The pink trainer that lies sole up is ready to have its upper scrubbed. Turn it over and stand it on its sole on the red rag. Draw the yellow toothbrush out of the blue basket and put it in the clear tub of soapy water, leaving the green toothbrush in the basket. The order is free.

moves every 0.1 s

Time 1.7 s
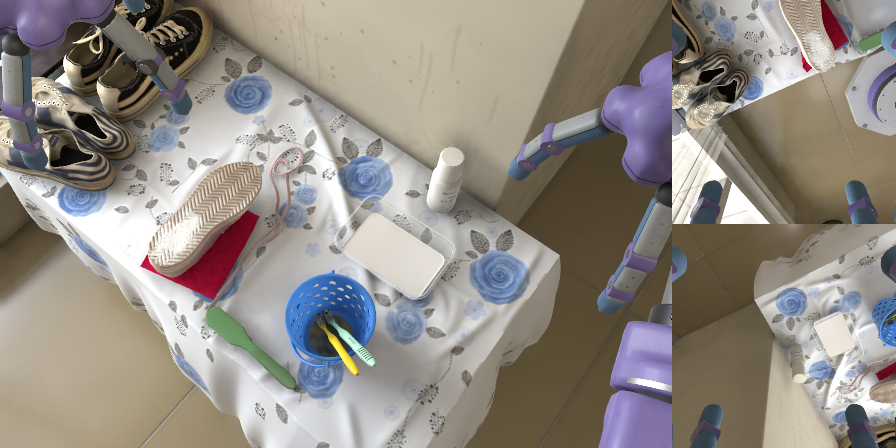C564 R571649329500600500406500534196t500390679i609500679m500609679r391500679 L432648368500600500594500466195t500610679i610500679m500390679r390500679

hold
Li503500499r497500499
Li513500495r487500495
Li523500489r477500489
Li529500483r471500483
Li523500484r477500484
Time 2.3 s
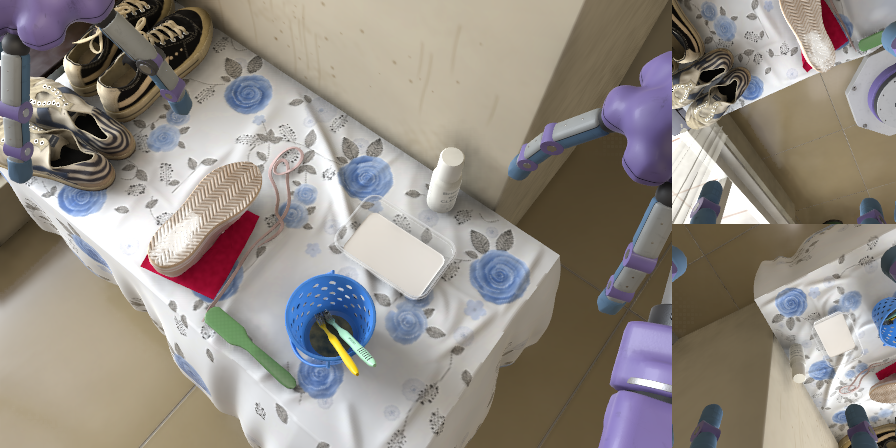C564 R571649329500600500406500534196t500390679i609500679m500609679r391500679 L432648368500600500594500466195t500610679i637500665m500390679r363500665

Li513500490r487500490
Li506500495r494500495
Li504500496r496500496
Lt500499500i502500498m500501500r498500498
L498505504503500500500t500488500m500512500
L495513510507501500500m500512500
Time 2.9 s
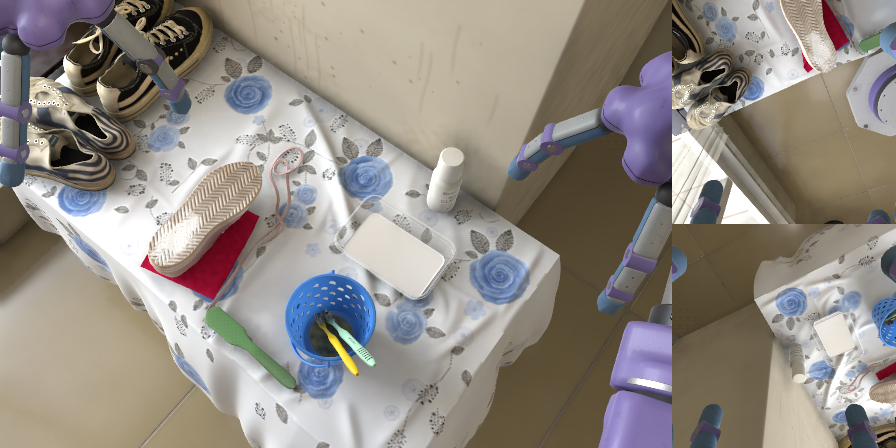C564 R571649329500600500406500534196t500390679i609500679m500609679r391500679 L432649368500600501594500466195t500609679i643500660m500391679r357500660

L493521517512500500500t500490500m500511500
L492526522516499500500t500494500m500511500
L493528523518497498500t500495500m500511500
L493527522519495497500t500495500m500511500
L493525518519493496500t500493500m500511500
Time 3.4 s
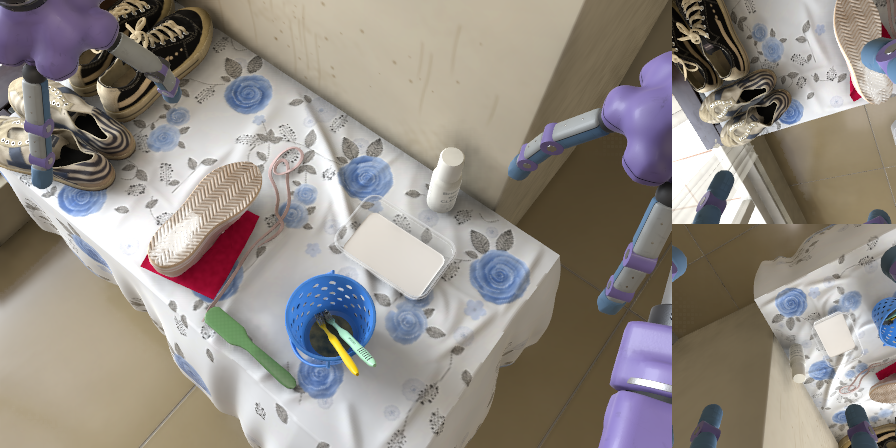C564 R571649329500600500406500534196t500390679i609500679m500609679r391500679 L429660379501597524595506469162t500593679i643500660m500411679r357500660

L492525514519492496500t500492500m500511500
L491524510518491495500t500492500m500511500
L489523506517490495500t500492500m500511500
L488521502516489495500t500492500m500512500
L488520500516489494500t500492500m500512500
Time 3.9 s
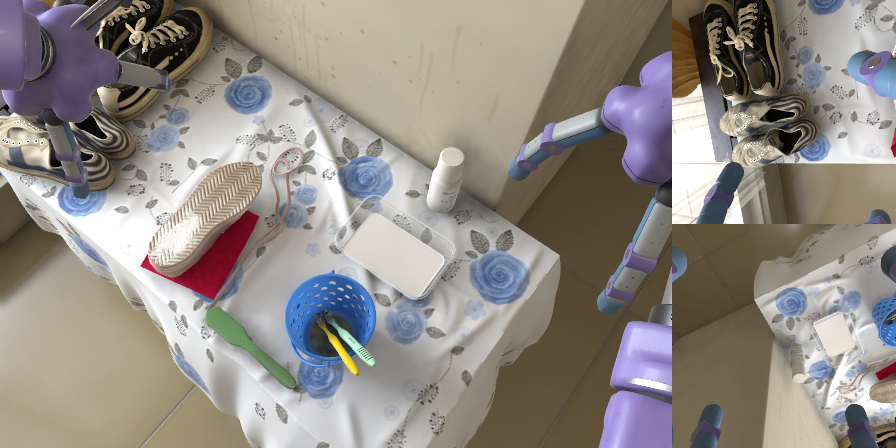C564 R571649329500600500406500534196t500390679i609500679m500609679r391500679 L423673386502584554599505489130t500580679i643500660m500430679r357500660

L488518498516490493500t500492500m500512500
L488516495516491493500t500492500m500511500
L490512493517492493500t500489500m500505500
L492509491517493493500t500489500m500504500
L497506490517496492500t500488500
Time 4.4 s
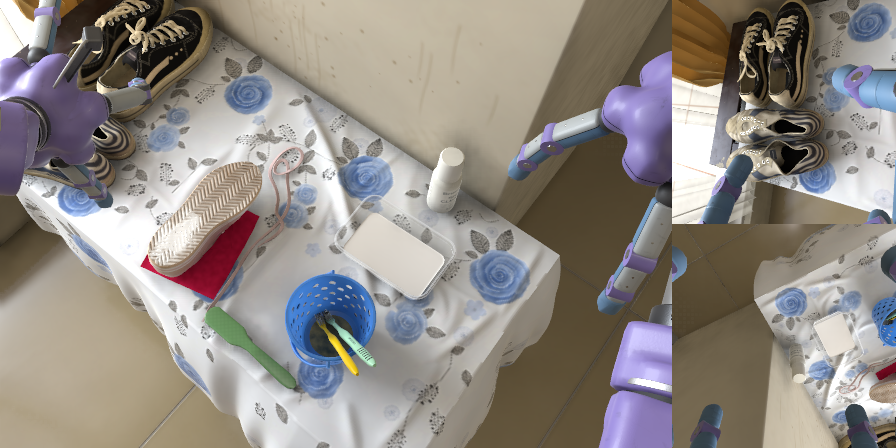C564 R571649329500600500406500534196t500390679i609500679m500609679r391500679 L418680385501565576600492505102t500565679i643500660m500442679r357500660

L501503489517499491500t500497499m500508499
L508499487517503491500t500488497i499500500m500520495r501500500
L514496486516506491500t500495499i502500498m500505499r497500498
L520495486513509491500t500498501i505500496m500493501r495500496
L522495487509511493500i505500496r495500496
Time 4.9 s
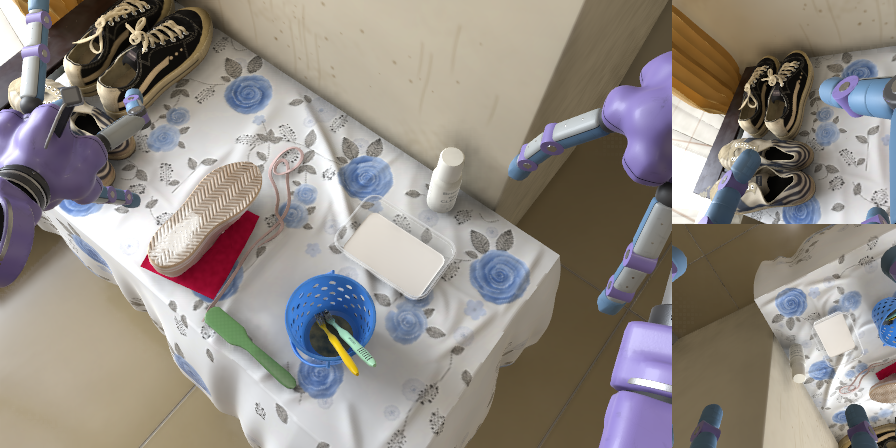C564 R571649329500600500406500534196t500390679i609500679m500609679r391500679 L423678379515541590597475495083t500554678i642500662m500452678r357500660

L522495488507511494500i505500496r497500497
L523495488506511495500
L526498486504513496500m500499500
L528500484503515497500r496500497
L531502482500517498500
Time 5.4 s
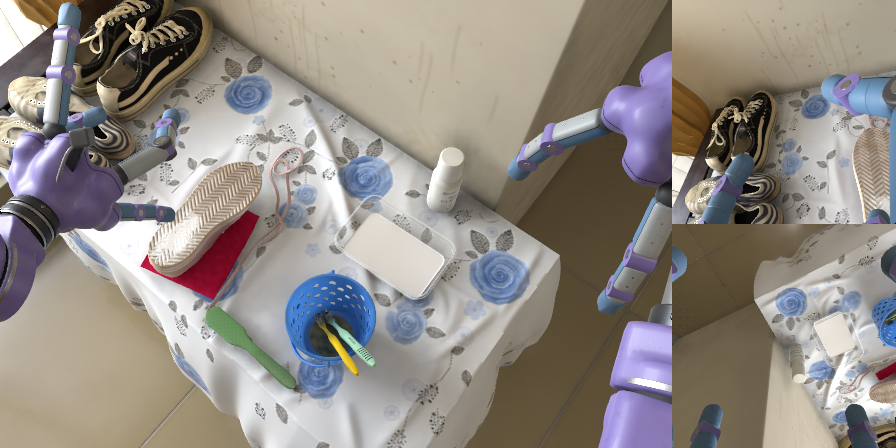C564 R571649329500600500406500534196t500390679i609500679m500609679r391500679 L437676371538531587591469472092t500556679i646500657m500444679r356500660

L532505480498519500500r498500498
L531508478497519502500r499500499
L528511478495519503500
L524515478493518505500
L518517479492517507500
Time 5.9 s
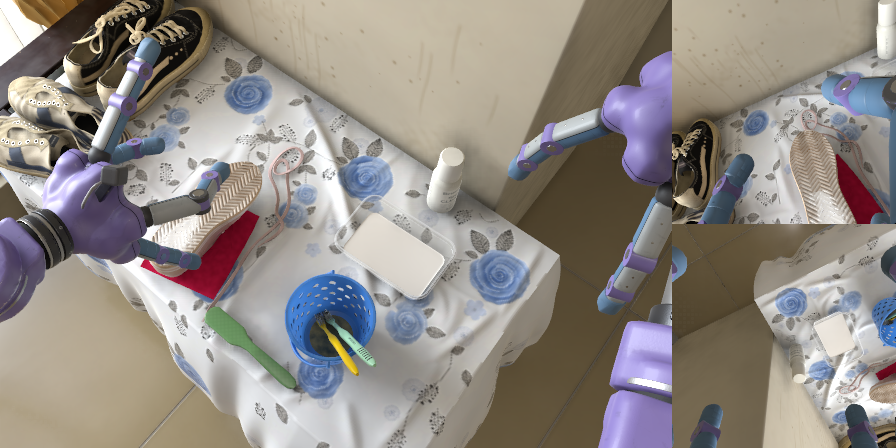C564 R571649329500600500406500534196t500390679i609500679m500609679r391500679 L453681359562539568579469447092t500556679i646500657m500444679r354500657

L512519480492515510500
L507520483491513511500
L501522485490511513500
L495522487490510514500
L489522489491508515500
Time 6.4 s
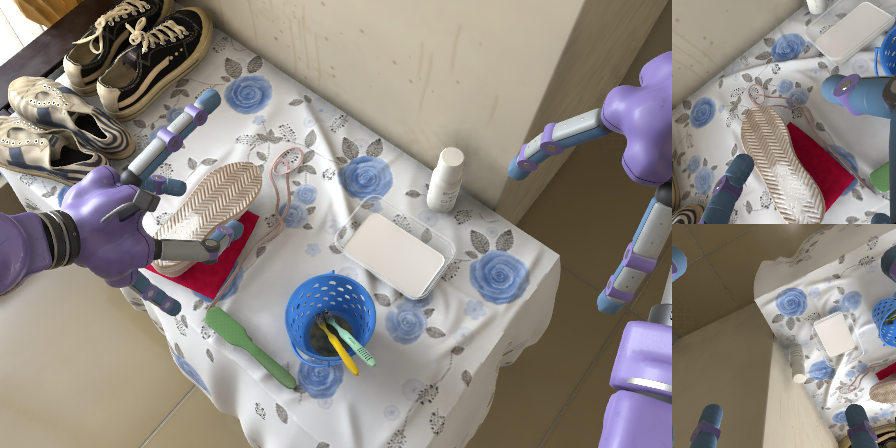C564 R571649329500600500406500534196t500390679i609500679m500609679r391500679 L456693348564561546571475434092t500556679i646500657m500444679r354500657

L485520492491506516500
L480519494492503517500
L476517496492502518500
L472514498493500518500
L471511501494499518500
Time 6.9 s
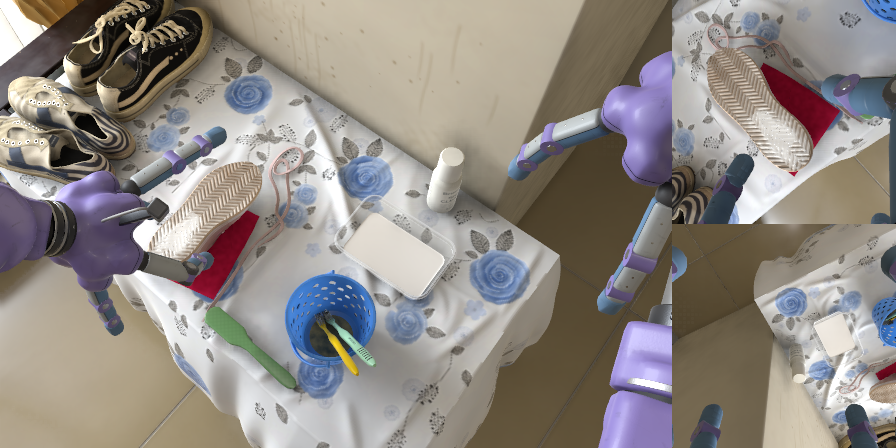C564 R571649329500600500406500534196t500390679i609500679m500609679r391500679 L446703345547582534572486432092t500556679i646500657m500444679r354500657

L475508501496499515500
L482504502497499511500
L490502501498499506500
L497500501
hold
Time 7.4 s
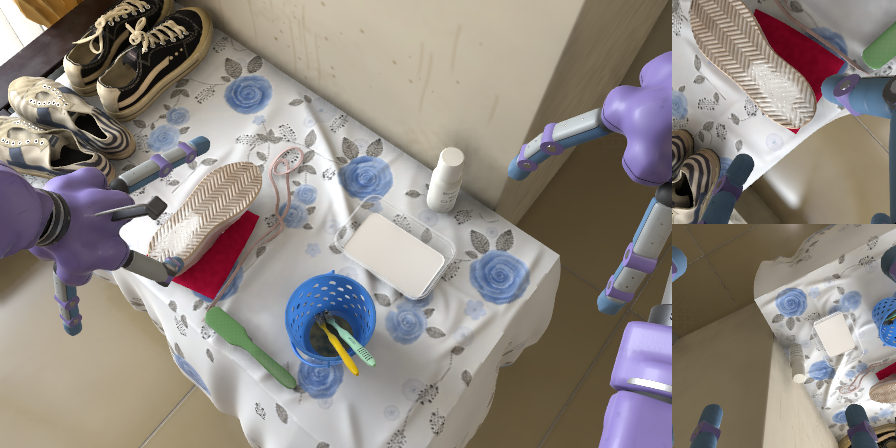C564 R571649329500600500406500534196t500390679i609500679m500609679r391500679 L435706346529591529575497434092t500556679i646500657m500444679r354500657

hold
L501501500t500498500m500501500
L503506502499499500500t500497499i499500501m500504499r501500501
L505512504498498499500t500493498i495500504m500510498r505500504
L508519506497497499500t500497499i499500500m500503499r501500501
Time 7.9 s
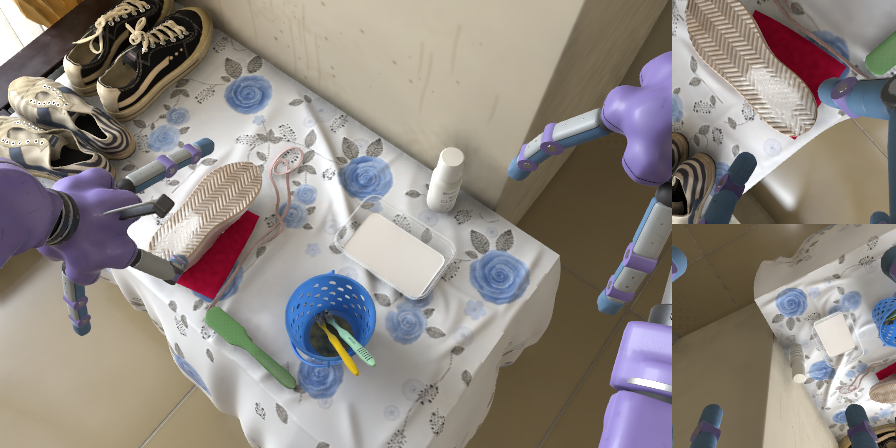C564 R571649329500600500406500534196t500390679i609500679m500609679r391500679 L436708347530591529576496435084t500552678i645500659m500448678r355500659

L508524506497497499500t500502501i501500499m500498501r499500499
L508524506
L505521504t500497501m500503501
L504517503m500504500
L504515503500499500500t500489500m500510500
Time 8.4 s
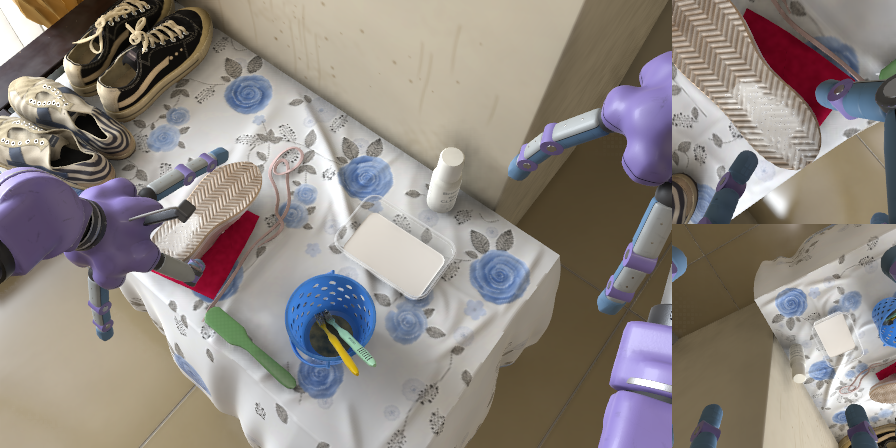C564 R571649329500600500406500534196t500390679i609500679m500609679r391500679 L440721349530592527578493437078t500549679i646500657m500451679r354500658

L503511503t500488500m500512500
L502507502t500498499m500502499
Lt500494498i497500503m500509498r503500503
L500501500t500498500i500500501m500502500r499500500
Lt500492498i497500503m500509498r503500502
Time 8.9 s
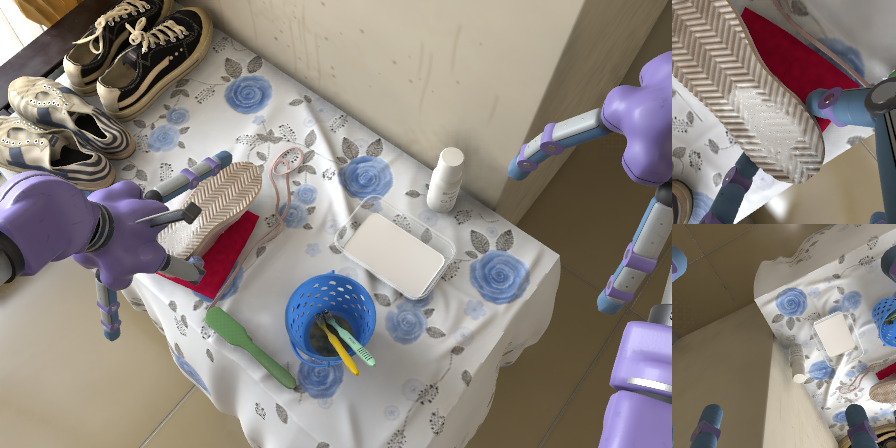C564 R571649329500600500406500534196t500390679i609500679m500609679r391500679 L441723350529592527578493438059t500539678i645500658m500460678r354500658

Lt500491497i494500505m500512496r506500505
Lt500489496i491500507m500516494r509500507
Lt500490496i491500507r507500505
Lt500489496i492500506m500516494r505500503
Li492500505r501500501
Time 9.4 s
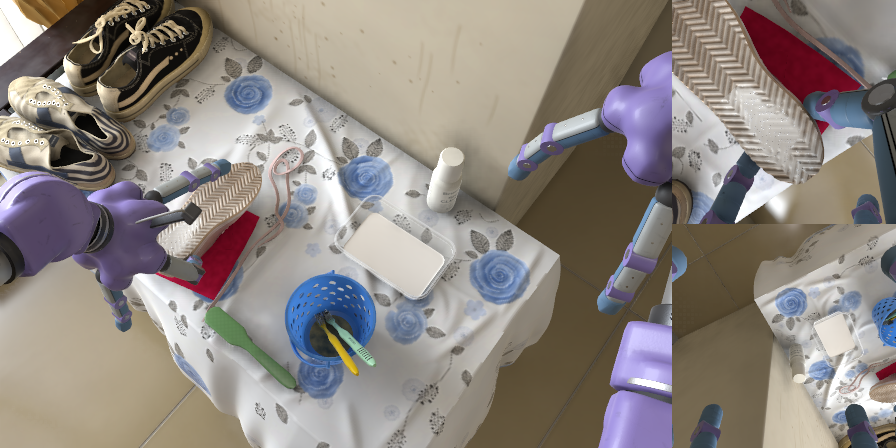C564 R571649329500600500406500534196t500390679i609500679m500609679r391500679 L441723350529592527578493438053t500536677i633500668m500463678r373500672

Li492500505r499500499
Li492500505
Lt500491497i492500505m499514495
L501497502t500492497m499512495r497500498
L502493504t500493498m499511496
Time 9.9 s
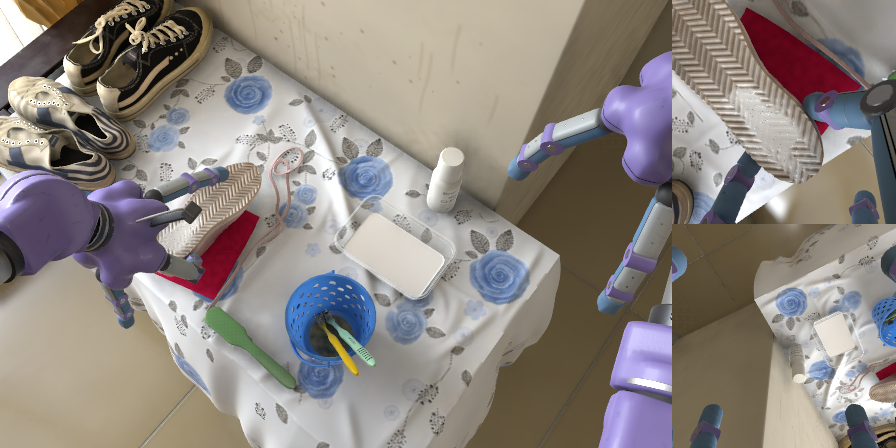C564 R571649329500600500406500534196t500390679i609500679m500609679r391500679 L441722351529592527578493438052t500535678i622500675m500464678r375500674

L504487508
L506482511501500499500t500494497m500510496
L509476515504502496500t500494497
L510474514507504492500m501509496
L511474514509505489500t500494498
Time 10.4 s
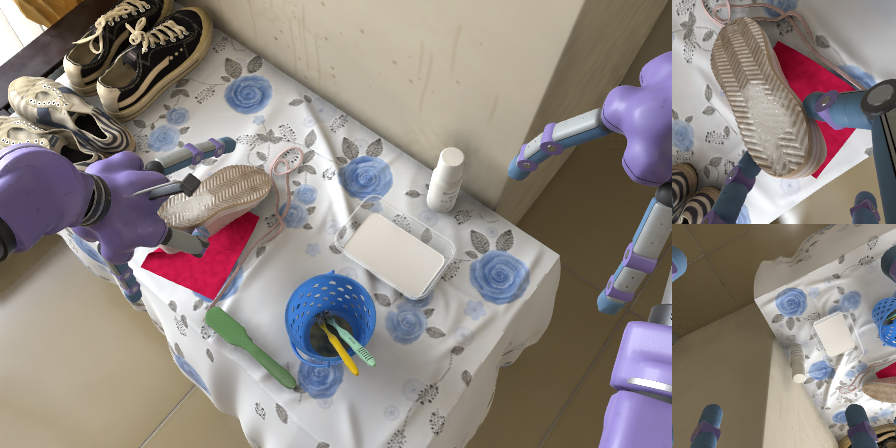C564 R571649329500600500406500534196t500390679i609500679m500609679r391500679 L445711357537587532575492435052t500536678i621500675m499464677r375500673

L511474514511505487500m502509497
L511475514511505487500
L510476513511505488500t500493497
L508481511508505490500
L505488507506503493500
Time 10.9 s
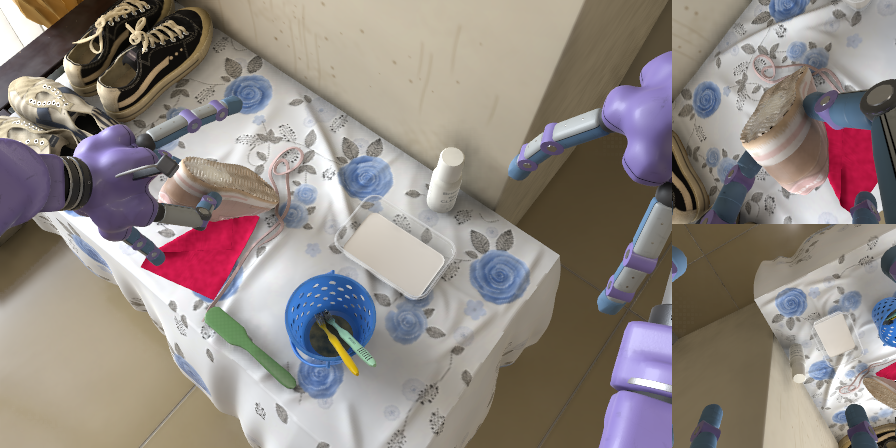C564 R571649329500600500406500534196t500390679i609500679m500609679r391500679 L451699364556572541567489427052t500535678i621500675m500463678r374500673

L503494504503501496500
hold
L500499500
hold
hold
L498496498502502499500t500488496i501500499m501517493r495500497
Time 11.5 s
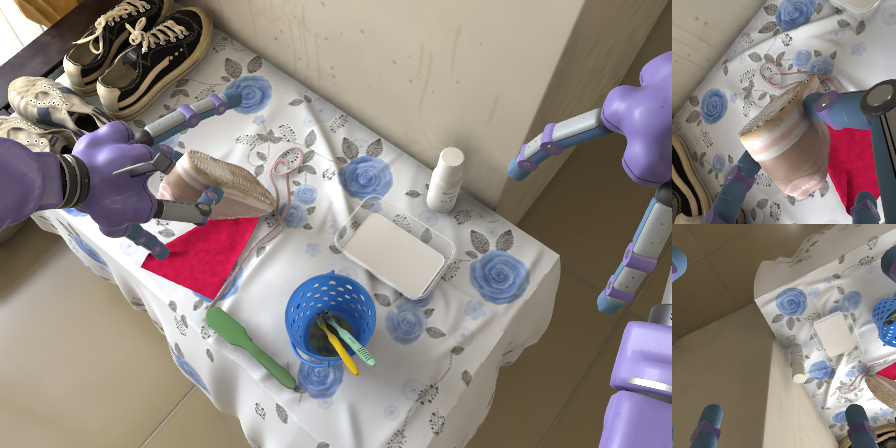C564 R571649329500600500406500534196t500390679i609500679m500609679r391500679 L452698364558570542567489426052t500535678i621500675m500463678r374500673

L497491496503505499500t500482492m501526487
L495485493505508499500i500500499m501527487r496500497
L495482493508511500500t500482492i498500501
L495484493510513502500i496500502r499500499
L496488496513514505500i495500502
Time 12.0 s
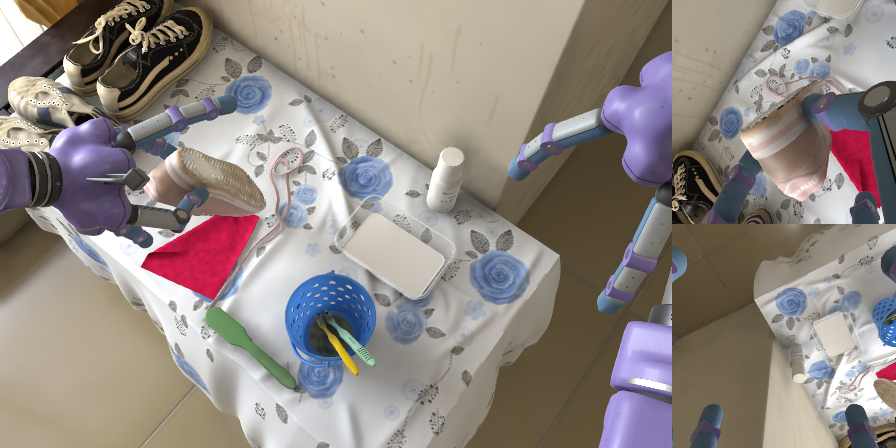C564 R571649329500600500406500534196t500390679i609500679m500609679r391500679 L450691361564565540552500415048t500533678i619500676m499465677r375500674

L498494498518519510500i497500501
L499498499524525514500i498500501
L500499500529529517500
L500500500531531519500
L500500500532532520500
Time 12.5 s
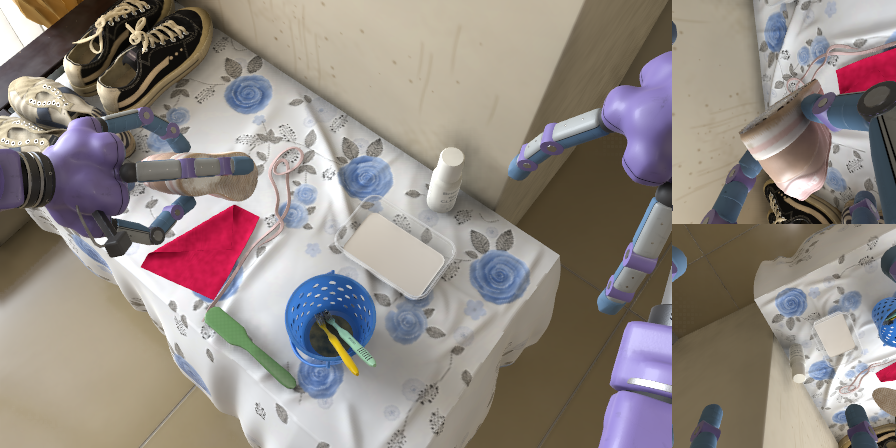C564 R571649329500600500406500534196t500390679i609500679m500609679r391500679 L449690360565564540501551414048t500533678i616500677m499465677r375500674

L500499500532532520500
L500499500532532520500
L500500500532531520500
L500500500532531520500
L500500499531531520500
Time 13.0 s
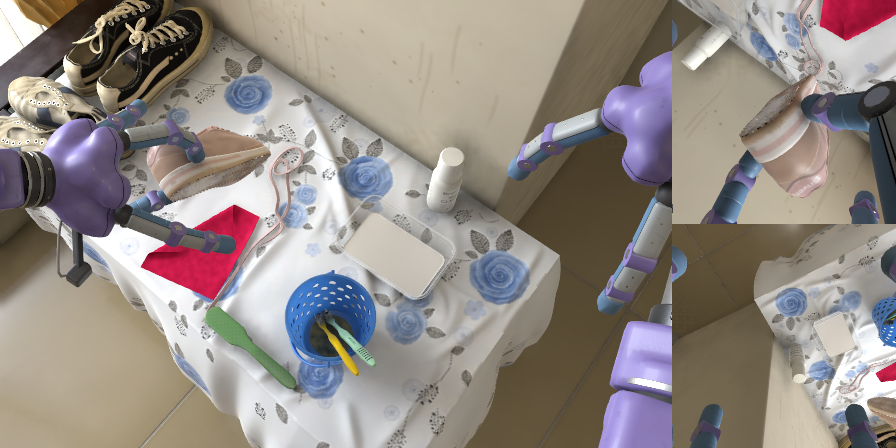C564 R571649329500600500406500534196t500390679i609500679m500609679r391500679 L449690360565564540442576472048t500533678i616500677m500466677r375500674

L500499500531531520500
L500500500532532520500
L500500500532532520500
L500500500532532520500
L500499500532532520500
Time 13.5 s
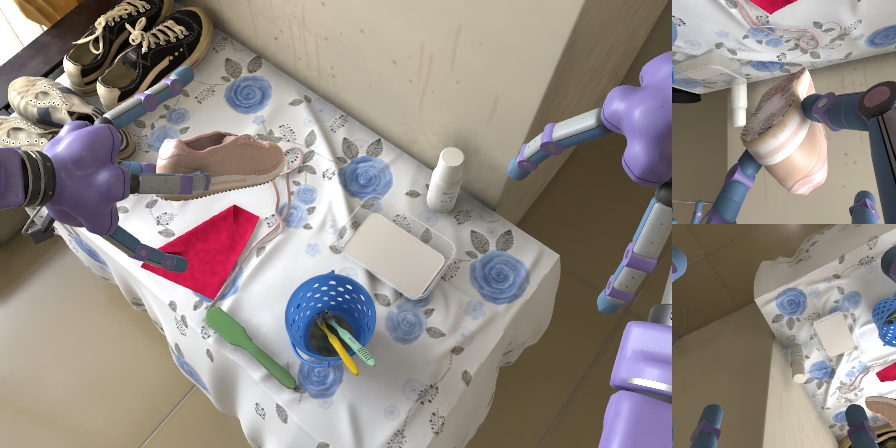C564 R571649329500600500406500534196t500390679i609500679m500609679r391500679 L449690360565565539426544551048t500533678i616500677m501466677r375500674

L499504498527527518500
L496513495518519514500
L493523492509512511500
L490531490503507510500
L487534487500505508500
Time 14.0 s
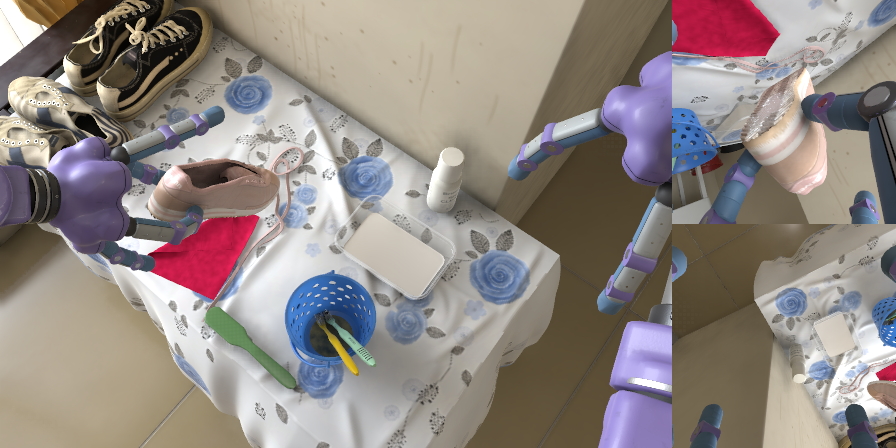C564 R571649329500600500406500534196t500390679i609500679m500609679r391500679 L446699358561570537437514577048t500533678i616500677m501466677r375500674

L485532484498504506500
L483528485497503505500
L483525486496503504500
L484523488496503503500
L486522489497503502500
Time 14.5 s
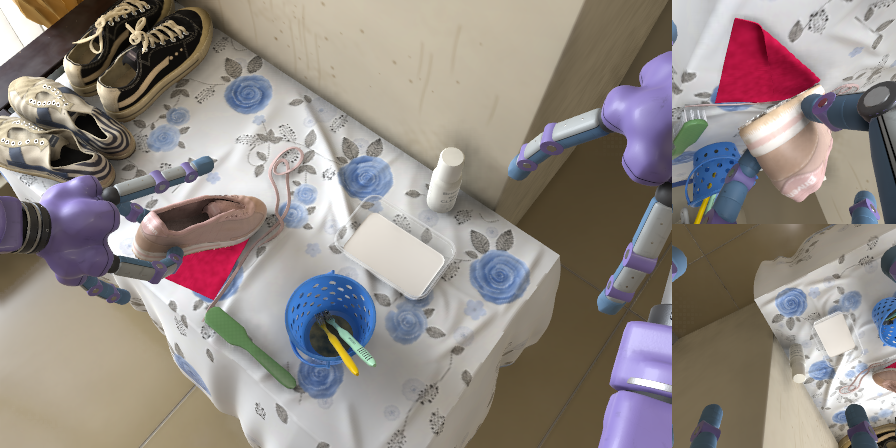C564 R571649329500600500406500534196t500390679i609500679m500609679r391500679 L438714350558576530441513580048t500533678i616500677m500466677r375500674

L490521491498502502500
L492519494498502501500
L493517496499502501500
L494516496
L496514497499501501500
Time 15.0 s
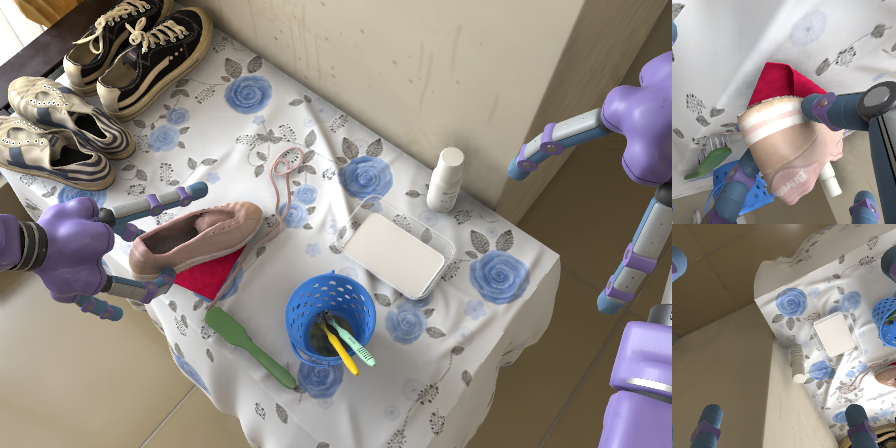C564 R571649329500600500406500534196t500390679i609500679m500609679r391500679 L434724347558577526444514582048t500533678i616500677m500466677r375500674

L496513497499501501500
L497511499499501501500
L498509498
L499505499500501502500
hold
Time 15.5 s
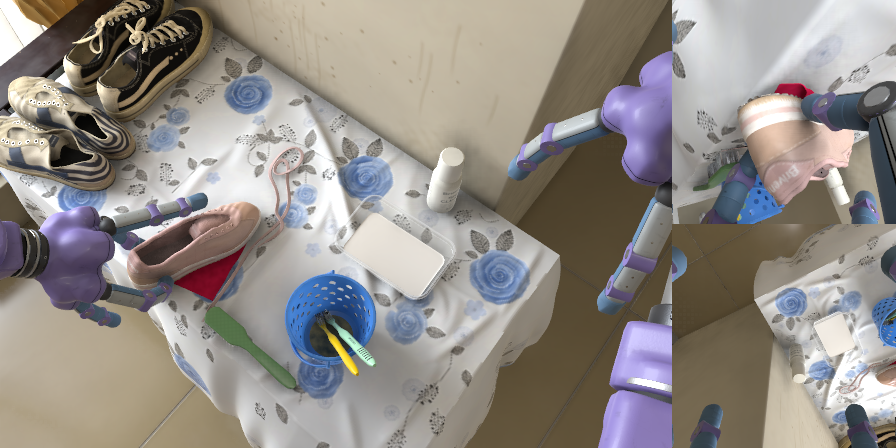C564 R571649329500600500406500534196t500390679i609500679m500609679r391500679 L432729346557578525446513583047t500533678i616500677m500466677r375500674

hold
Lt500484492i499500500m501522490
Lt500493497m501510496r498500499
Lt500501500i501500500m500499500r499500500
L500501500500500500500t500503500i501500500m500498500
Lt500504500m500496500
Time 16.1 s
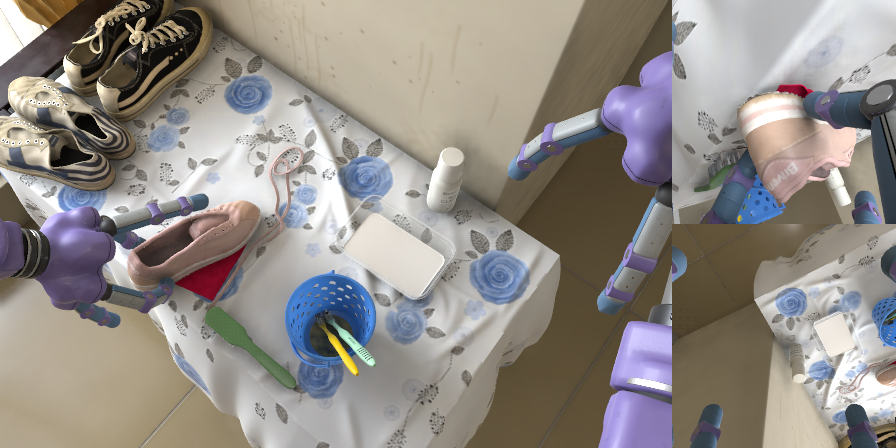C564 R571649329500600500406500534196t500390679i609500679m500609679r391500679 L432729346557578525446513583054t500537678i616500677m500463677r375500674

L500500501t500507500i511500494m500493500r492500495
Lt500507500i517500490m500492501r486500491
Li521500487m500494501r485500489
Lt500504500i516500489m500496501r489500491
L499498499t500508501i513500490m500492501r491500493
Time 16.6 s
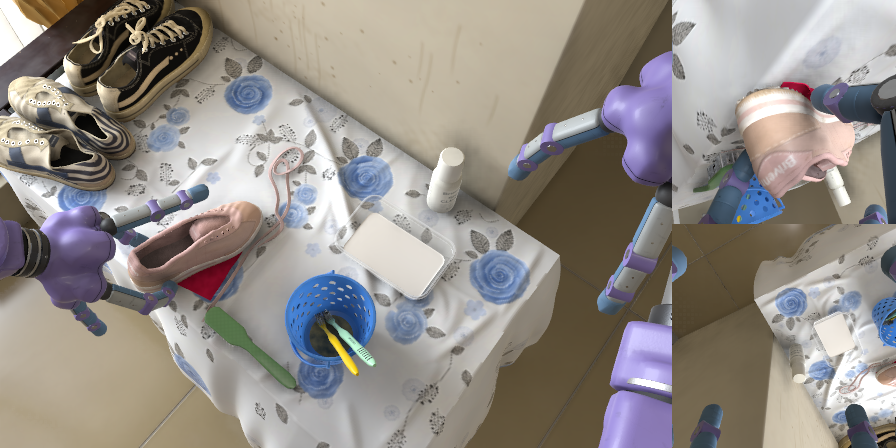C564 R571649329500600500406500534196t500390679i609500679m500609679r391500679 L432729346557579525446513583071t500545678i639500664m500455678r361500664

L496495498r495500496
L491488496i505500496r495500496
L485482494t500502500i503500498r497500497
L477476494
L470471495r497500498
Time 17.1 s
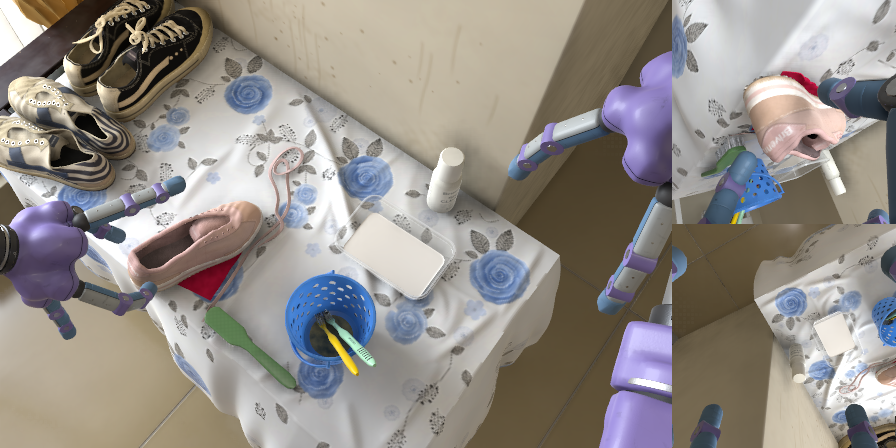C564 R571649329500600500406500534196t500390679i609500679m500609679r391500679 L425720344556579525446513583083t500552679i645500659m500449679r357500661

L466468496i501500499r496500496
L463467498r497500497
L463467500
L464468501i502500498
L471474500
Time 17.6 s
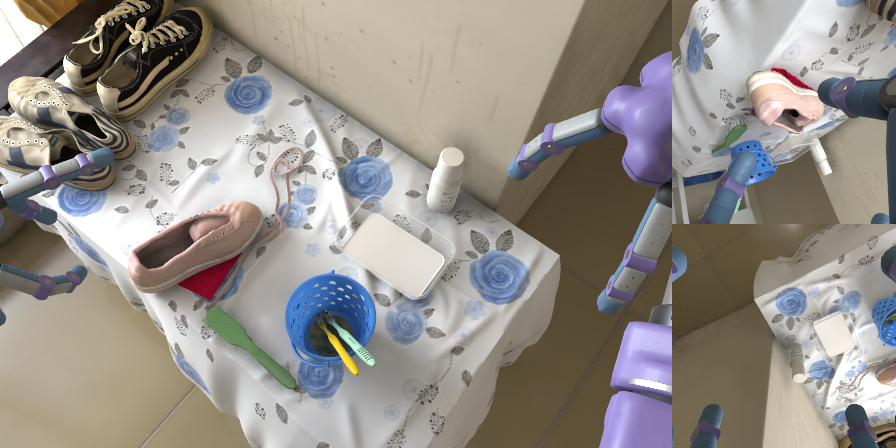C564 R571649329500600500406500534196t500390679i609500679m500609679r391500679 L408704343556579525445513583084t500552679i644500659m500449679r354500657

L480483500
L490491501i503500497
L496496501
hold
hold
hold
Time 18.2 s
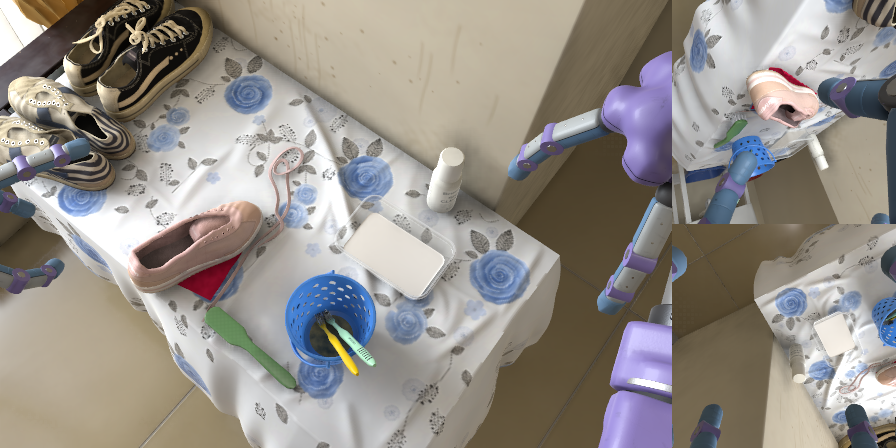C564 R571649329500600500406500534196t500390679i609500679m500609679r391500679 L402699343557579525446513583084t500552679i644500660m500449679r354500657

Ri501500500r499500500
Ri508500497r492500497
Ri521500490r479500490
Ri524500487r476500487
Ri522500486r478500486
Ri516500489r484500489
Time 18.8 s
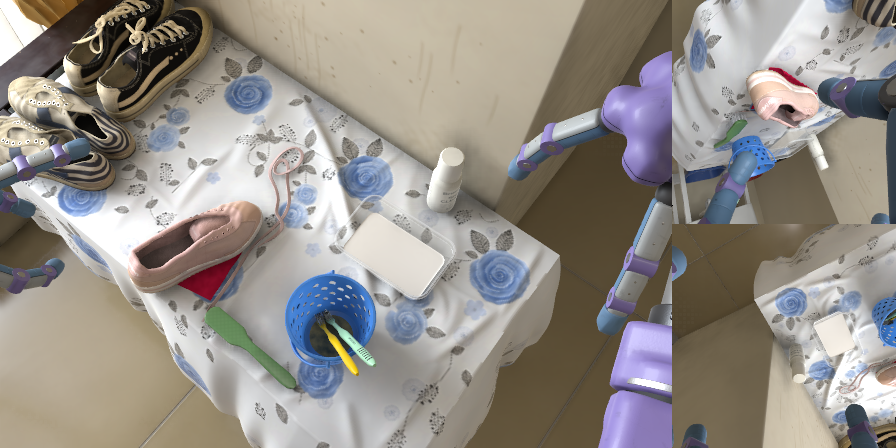C564 R571649329500600500406500534196t500390679i636500665m500609679r364500665 L402699343557579525446513583084t500552679i644500660m500449679r354500657

Ri511500492r489500492
Ri507500494r493500494
hold
R499501499t500508500i502500498m500492500r498500498
R495504496500501503500t500512500m500488500
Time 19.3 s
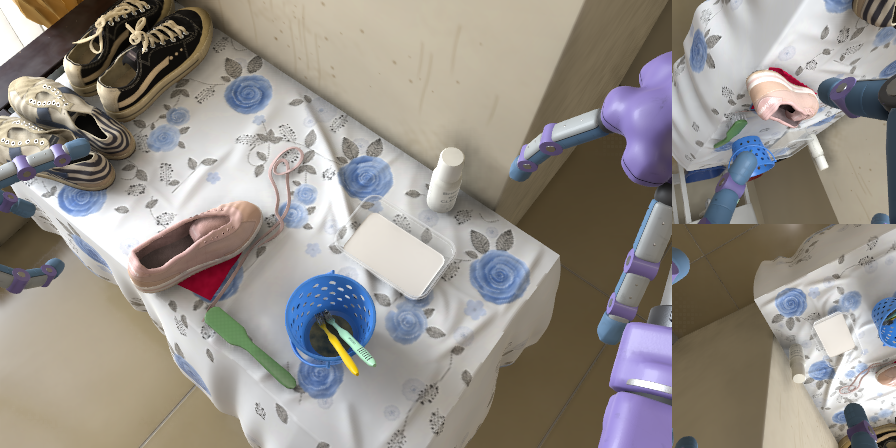C564 R570649329500600500406500534190t500395679i646500657m500604679r354500657 L402699343557579525446513583084t500552679i644500660m500449679r354500657

R488509492500503506500t500511500m500489500
R481515486501505510500t500508500m500490500
R474520481501506513500t500506500m500489500
R470524478501507515500t500505500m500489500
R467525478501507516500t500506500m500489500
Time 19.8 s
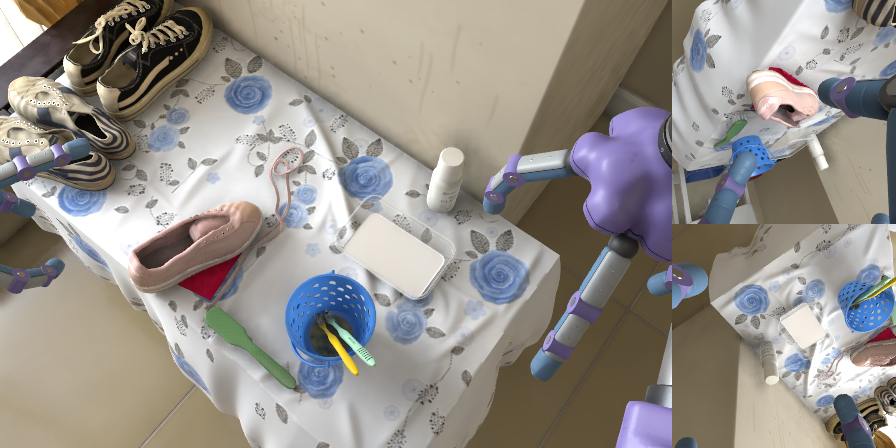C564 R559657322482598503411483542161t500408679i646500657m500588679r354500657 L402699343557578525446513583084t500552679i644500660m500449679r354500657

R467526477500507516500t500507500m500489500
R468526477500507517500t500508500m500489500
R467526477501507517500t500508500m500489500
R467525477501507517500t500508500m500489500
R467525477501507516500t500508500m500489500
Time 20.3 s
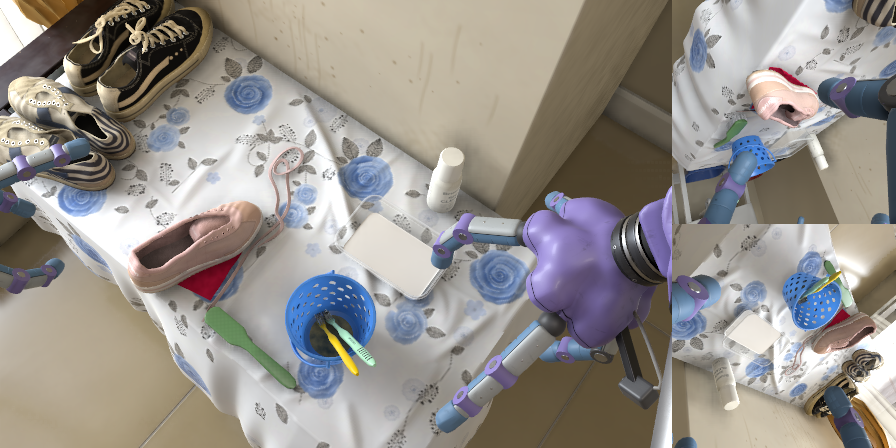C564 R538671309453588509427456553130t500421679i646500657m500570679r354500657 L402699343557578525446513583084t500552679i644500660m500449679r354500657

R468526477501508516500t500508500m500488500
R468526477501508516500t500508500m500488500
R469527479501507516500t500508500m500488500
R469528483501506515500t500511500m500487500
R472530488501506513500t500512500m500487500
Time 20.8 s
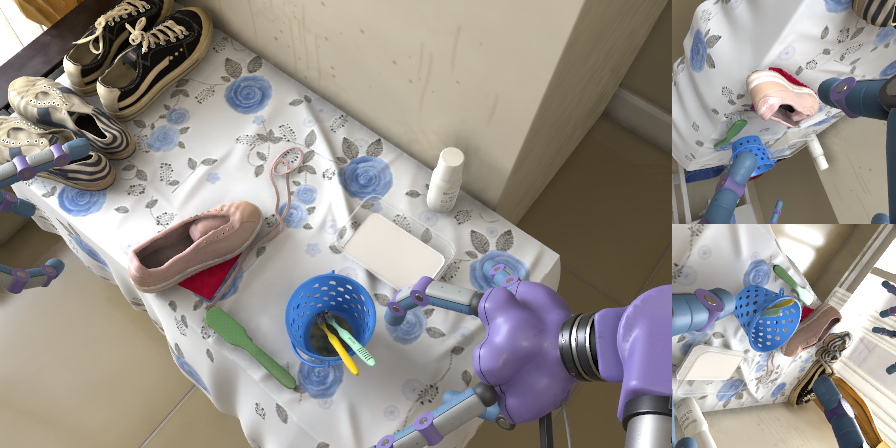C564 R523683300435574517447439559102t500433679i646500657m500554679r354500657 L402699343557578525446513583084t500552679i644500660m500449679r354500657

R476530495501505510500t500512500m500487500
R480528501500504508500t500513500m500487500
R486520503500502505500t500513499m500487499
R492513502500501502500t500513499m500486499
Rt500513500m500487500
